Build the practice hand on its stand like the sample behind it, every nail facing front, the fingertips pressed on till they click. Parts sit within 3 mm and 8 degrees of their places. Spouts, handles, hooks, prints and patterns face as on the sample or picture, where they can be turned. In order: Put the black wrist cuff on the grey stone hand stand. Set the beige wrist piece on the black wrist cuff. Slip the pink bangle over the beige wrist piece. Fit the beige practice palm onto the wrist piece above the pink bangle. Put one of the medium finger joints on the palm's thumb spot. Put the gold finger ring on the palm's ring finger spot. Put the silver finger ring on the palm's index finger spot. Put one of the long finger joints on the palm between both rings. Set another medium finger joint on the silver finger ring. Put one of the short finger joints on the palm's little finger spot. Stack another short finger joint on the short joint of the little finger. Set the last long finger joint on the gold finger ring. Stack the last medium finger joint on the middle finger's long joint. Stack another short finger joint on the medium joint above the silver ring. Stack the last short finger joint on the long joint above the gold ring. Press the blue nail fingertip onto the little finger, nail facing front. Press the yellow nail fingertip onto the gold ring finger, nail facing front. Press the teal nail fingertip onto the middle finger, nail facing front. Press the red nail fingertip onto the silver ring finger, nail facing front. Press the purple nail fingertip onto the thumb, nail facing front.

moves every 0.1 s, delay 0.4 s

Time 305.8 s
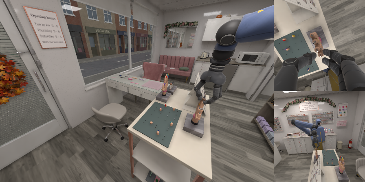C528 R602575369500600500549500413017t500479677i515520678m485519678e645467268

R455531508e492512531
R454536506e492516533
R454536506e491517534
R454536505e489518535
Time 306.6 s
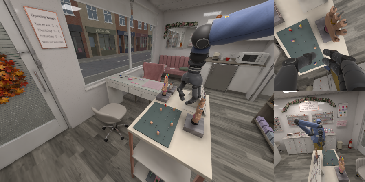C528 R573584373501600499549499413019t500478677i515520678m485520678e633469288

R455536506e479522536
R454536506e477523536
R455535507e475524535
R459533506e476523531
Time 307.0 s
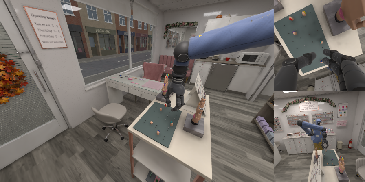C528 R557597376501600499549499413019t500478677i515520678m485520678e627475299

R467528505e480520525
R477520502
R486514501
R494507500
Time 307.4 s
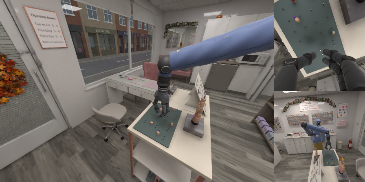C528 R538613379501600499549499413019t500478677i515520678m485520678e616483314

R498503500
hold
R499500499
hold
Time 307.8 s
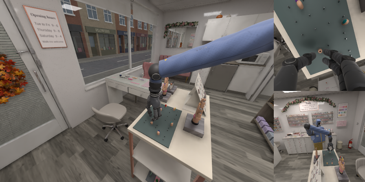C528 R528622380500600499549499413019t500478677i515520678m485520678e609489322

hold
hold
hold
hold
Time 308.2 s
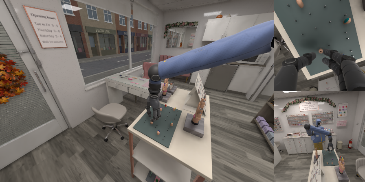C528 R528624380500600500549500413019t500478677i515520678m485520678e609490323

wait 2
R500506499
R500514498
R500520498
R499521499
R499517499
R498512499t500505500i500495500m500496500
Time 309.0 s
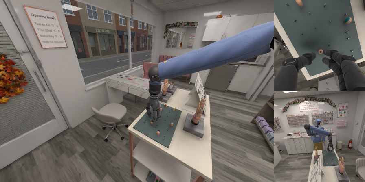C528 R528625380500600500549500413019t500478677i515520678m485520678e609491323

R499506499t500506500i500494500m500495500
R499503499t500506500i500494500m500495500
Rt500506500i500494500m500495500
Rt500506500i500494500m500495500
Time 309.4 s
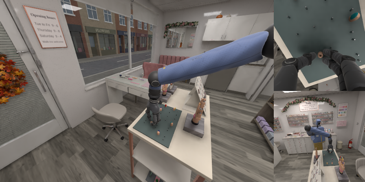C528 R528634380500600500549500413019t500479677i515520678m485520678e609496326

Rt500502499i500498499m500499499
Rt500504498i500497498m500497499
hold
hold
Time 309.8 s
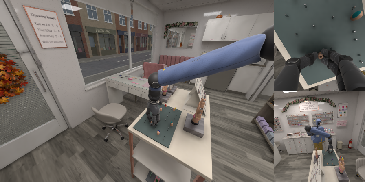C528 R528635380500600500549500413007t500485677i515514679m485515679e609497327

R499492499e500495498
R501483499e501489494
R509474499500499500500e508485487
R519470499500496500500e515483482
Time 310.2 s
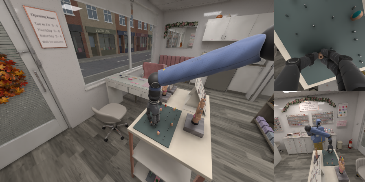C528 R528635380500600500549500413006t500486677i515513678m485514678e609497327

R530465499500491500500e521479476
R537463499500487500500e523476471
R540462498500485500500
R541461498500484500500
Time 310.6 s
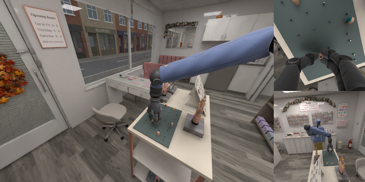C528 R531628380500600500550500413006t500486677i515513678m485514679e611493324

R541461498500484499500
R541463499499485499500
R541463499499485499500e513478469
R541462499500485499500e511478468
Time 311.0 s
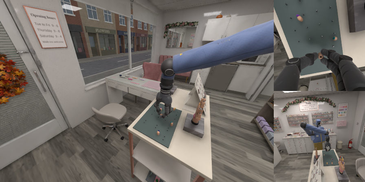C528 R547613379499600500565501424006t500486677i515513678m485514679e620483311

R541462498500485499500e510480469
R541462498500484499500e509482471
R541462498500484499500e513490474
R541462499500485499500e516497478
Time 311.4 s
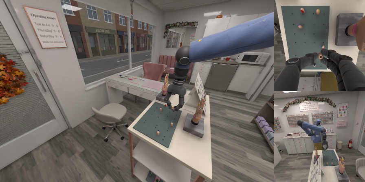C528 R564598379499600500581501441006t500486677i515513678m485514679e627474297

R541463498499485500500
R541462499499484499500
R538465498500485499500
R535470498500487499500
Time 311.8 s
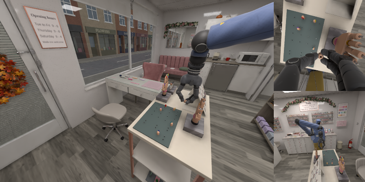C528 R582582378499600501592501461006t500486677i515513678m485514679e633466284

R531481498500491499500
R524493500500495499500
R513505500
R504510500
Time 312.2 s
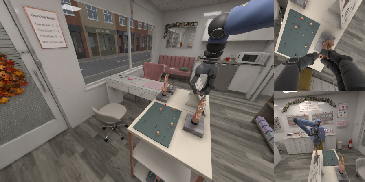C528 R599567378499600500598501481006t500486677i515513678m485514679e636462274

R499509499
R497505499
hold
R498500499
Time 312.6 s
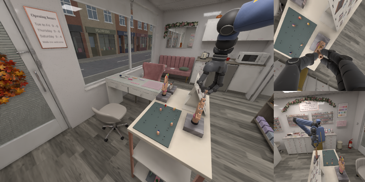C528 R608566378499600500599501488006t500486677i515513678m485514679e637461270

hold
hold
R499500499
R499502500
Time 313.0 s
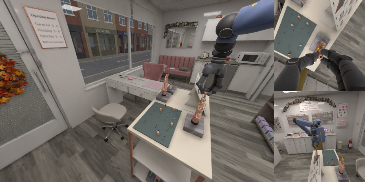C528 R608568378500600500599500488006t500486677i515513678m485514679e638462271

R498503500
R498504500
R498504499
R499503499
R498503499e500501503
R498503500
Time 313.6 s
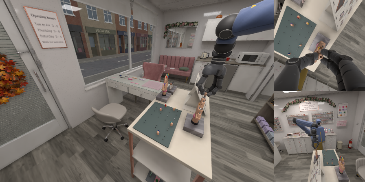C528 R608570378500600500599500488006t500486677i515513678m485514679e638463272

R498502500
hold
hold
hold
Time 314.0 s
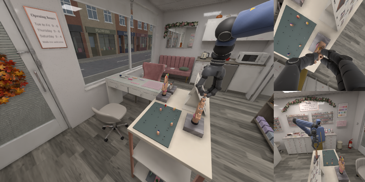C528 R608572378500600500599500488006t500486677i515513678m485514679e639463272

R499503499e506508504
R499508499e510513505
R499510499e512515506
R498508499t500503499i500499500e511514506
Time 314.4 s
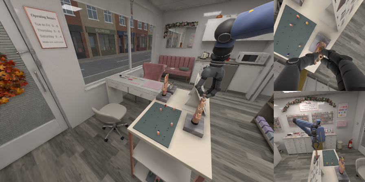C528 R608573378500600500599500488006t500486677i515513678m485514679e639463272

R498504499t500501500m500499500e508510504
Rt500499500i500501500m500501500
R498499499t500498500i500502500m500502500
Rt500496500i500504500m500504500
